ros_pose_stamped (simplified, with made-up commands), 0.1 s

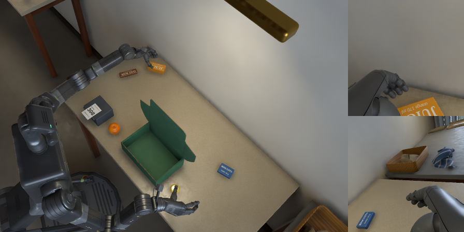R 540 -339 169, 71 42 -57, 50 -86 0, 96, tips 15 -12 123, 21 106 124, 4 106 125, -13 107 122, -28 104 102. L 692 510 68, 45 -35 -82, -61 -79 0, 68, tips 15 -5 124, 21 -87 125, 4 -88 125, -12 -89 122, -27 -83 111. Base. Camera 270 -662 1568, 23 45 -86, 93 -37 6
right_pose: {position: {x: 0.5401, y: -0.3391, z: 0.1694}, orientation: {x: -0.857, y: -0.231, z: -0.445, w: 0.122}}
right_gripper: {position: 0.0960}
right_thumb: {thumb_x: 0.0150, thumb_y: -0.0121, thumb_z: 0.1231}
right_index: {index_x: 0.0211, index_y: 0.1057, index_z: 0.1242}
right_middle: {middle_x: 0.0040, middle_y: 0.1063, middle_z: 0.1253}
right_ring: {ring_x: -0.0125, ring_y: 0.1067, ring_z: 0.1216}
right_little: {little_x: -0.0281, little_y: 0.1044, little_z: 0.1022}
left_pose: {position: {x: 0.6921, y: 0.5095, z: 0.0679}, orientation: {x: 0.904, y: -0.305, z: 0.284, w: 0.097}}
left_gripper: {position: 0.0679}
left_thumb: {thumb_x: 0.0152, thumb_y: -0.0047, thumb_z: 0.1245}
left_index: {index_x: 0.0210, index_y: -0.0866, index_z: 0.1251}
left_middle: {middle_x: 0.0042, middle_y: -0.0885, middle_z: 0.1253}
left_ring: {ring_x: -0.0124, ring_y: -0.0888, ring_z: 0.1216}
left_little: {little_x: -0.0267, little_y: -0.0827, little_z: 0.1109}
base: {forward: 0.0000, left: 0.0000, turn_left: 0.000}

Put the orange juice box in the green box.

right_pose: {position: {x: 0.5399, y: -0.3390, z: 0.1697}, orientation: {x: -0.856, y: -0.231, z: -0.445, w: 0.122}}
right_thumb: {thumb_x: 0.0149, thumb_y: -0.0120, thumb_z: 0.1231}
left_pose: {position: {x: 0.7002, y: 0.5023, z: 0.0450}, orientation: {x: 0.904, y: -0.305, z: 0.285, w: 0.097}}
left_gripper: {position: 0.0594}
left_thumb: {thumb_x: 0.0152, thumb_y: -0.0087, thumb_z: 0.1245}
left_index: {index_x: 0.0210, index_y: -0.0806, index_z: 0.1251}
left_middle: {middle_x: 0.0042, middle_y: -0.0835, middle_z: 0.1253}
left_ring: {ring_x: -0.0124, ring_y: -0.0838, ring_z: 0.1216}
left_little: {little_x: -0.0271, little_y: -0.0860, little_z: 0.1091}
